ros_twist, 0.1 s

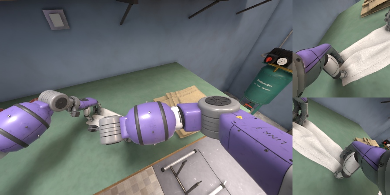R 472 44 15, 1 -1 -100, 92 -39 2, 54, tips 15 12 124, 21 81 126, 4 81 125, -13 82 121. L 590 226 16, 1 -1 -100, -86 50 -2, 35, tips 15 -20 125, 21 -67 126, 4 -72 125, -12 -65 122. Base. Head -5 42. Camera 176 -8 497, 74 -6 -67, -9 -100 0

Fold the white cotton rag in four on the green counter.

right_twist: {linear: {x: 0.000, y: 0.000, z: 0.000}, angular: {x: 0.00, y: 0.00, z: 0.00}}
right_gripper: {position: 0.054}
right_thumb: {thumb_x: 0.000, thumb_y: 0.000, thumb_z: 0.000}
right_index: {index_x: 0.000, index_y: 0.000, index_z: 0.000}
right_middle: {middle_x: 0.000, middle_y: 0.000, middle_z: 0.000}
right_ring: {ring_x: 0.000, ring_y: 0.000, ring_z: 0.000}
left_twist: {linear: {x: 0.000, y: 0.000, z: 0.000}, angular: {x: 0.00, y: 0.00, z: 0.00}}
left_gripper: {position: 0.034}
left_thumb: {thumb_x: 0.000, thumb_y: 0.000, thumb_z: 0.000}
left_index: {index_x: 0.000, index_y: -0.012, index_z: 0.000}
left_middle: {middle_x: 0.000, middle_y: 0.000, middle_z: 0.000}
left_ring: {ring_x: 0.000, ring_y: -0.011, ring_z: 0.000}
cmd_vel: {linear: {x: 0.000, y: 0.000}, angular: {z: 0.00}}
head: {pan: 0.00, tilt: 0.00}
